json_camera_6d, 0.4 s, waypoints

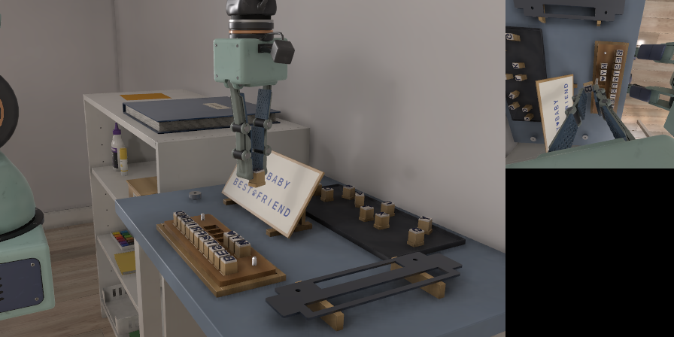R -1 -8 771, 1 96 26, -70 19 -69, 17. Base. Camera 333, 0 -96 -26
{"arm": {"position": [-0.001, -0.008, 0.771], "rotation": [0.714, 0.181, -0.676, -0.700, 0.192, -0.688], "gripper": 0.017}, "base": [0.000, 0.000, 0.000]}

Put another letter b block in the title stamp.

{"arm": {"position": [-0.045, 0.056, 0.786], "rotation": [0.465, 0.232, -0.854, -0.885, 0.118, -0.450], "gripper": 0.009}, "base": [0.000, 0.000, 0.000]}
